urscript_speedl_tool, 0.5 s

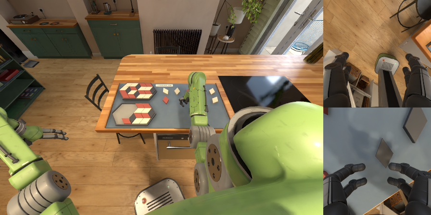R 187 663 501, -1 100 0, 70 0 -72, 47, tips 18 -31 131, 18 31 131, -18 31 131, -18 -31 131. L -544 560 197, 0 100 0, 75 0 67, 126, tips 18 74 147, 18 -74 147, -18 -74 147, -18 74 147. Base. Head -25 53. Camera 714, 0 80 61, 100 0 0

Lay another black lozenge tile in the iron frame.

speedl(in_tool([0.057, 0.036, 0.032, 0.00, -0.01, -0.24]), a=5) # right
rq_move(161) # right
set_thumb([0.000, 0.000, 0.000]) # right
set_index([0.000, 0.000, 0.000]) # right
set_middle([0.000, 0.000, 0.000]) # right
set_ring([0.000, 0.000, 0.000]) # right
speedl(in_tool([0.000, 0.001, 0.000, 0.00, 0.00, 0.00]), a=5) # left
rq_move(0) # left
set_thumb([0.000, 0.000, 0.000]) # left
set_index([0.000, 0.000, 0.000]) # left
set_middle([0.000, 0.000, 0.000]) # left
set_ring([0.000, 0.000, 0.000]) # left
set_base([0.000, 0.000, 0.000])
set_head([0.00, 0.00])
